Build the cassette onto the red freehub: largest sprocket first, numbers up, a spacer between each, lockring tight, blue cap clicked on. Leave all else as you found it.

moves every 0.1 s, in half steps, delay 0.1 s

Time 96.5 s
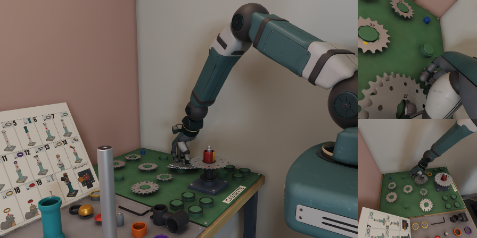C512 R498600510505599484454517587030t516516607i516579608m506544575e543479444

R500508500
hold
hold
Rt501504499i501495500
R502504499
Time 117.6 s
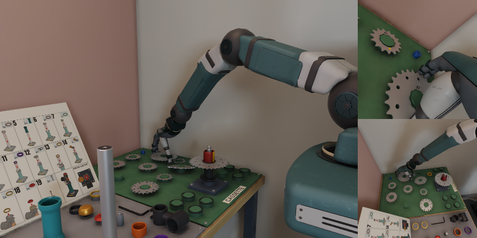C512 R479598531496600506445493584096t516480619i521601625m504602625e537493448

Rt499504501
Ri500494501
hold
R500498500
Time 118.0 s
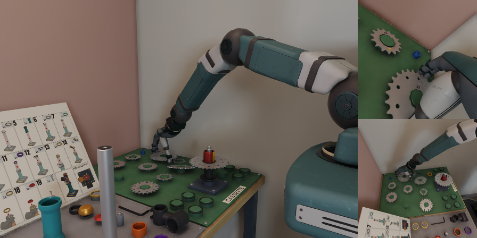C512 R478598531496600505445493584096t516480619i521600625m504602625e537493448

R500494500
R500492500
R500490500
hold
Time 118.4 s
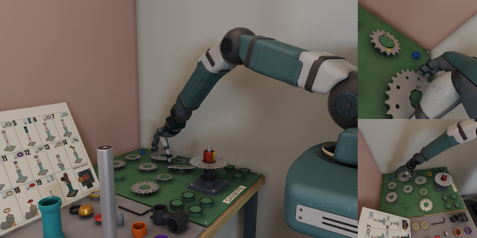C512 R478597531496600506445493584096t516480619i521600625m504602625e537492448

R502496500t500503501m500496501
hold
R500498500
hold
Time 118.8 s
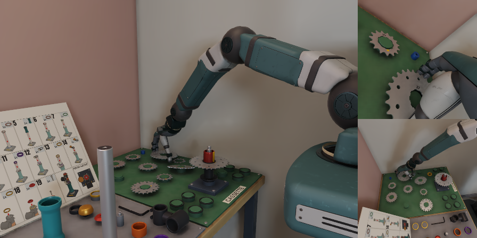C512 R479596531496600506445493584096t516480619i521600625m504601626e538492448

hold
hold
R500484498
R503468495
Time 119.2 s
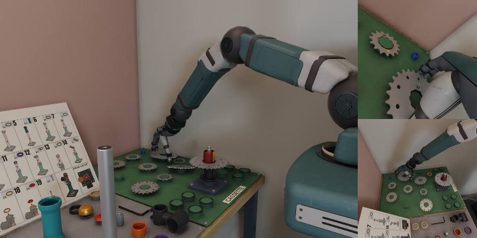C512 R478595531496600506445493584096t516480619i521600625m504601626e538491447

R513452480
R523446462
R533448446500498498500
R537452437
